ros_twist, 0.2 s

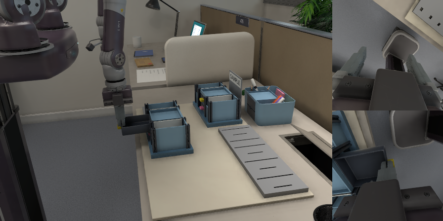R 262 -5 98, 1 0 -100, -100 0 -1, 2. L 240 340 176, -1 -1 -100, 34 -94 1, 94. Base. Camera 289 -984 534, 12 91 -39, 99 -16 -5

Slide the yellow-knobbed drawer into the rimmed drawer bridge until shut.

right_twist: {linear: {x: -0.031, y: -0.003, z: 0.000}, angular: {x: 0.00, y: 0.00, z: 0.00}}
right_gripper: {position: 0.000}
left_twist: {linear: {x: 0.005, y: 0.000, z: -0.001}, angular: {x: 0.00, y: 0.00, z: 0.00}}
left_gripper: {position: 0.094}
cmd_vel: {linear: {x: 0.000, y: 0.000}, angular: {z: 0.00}}
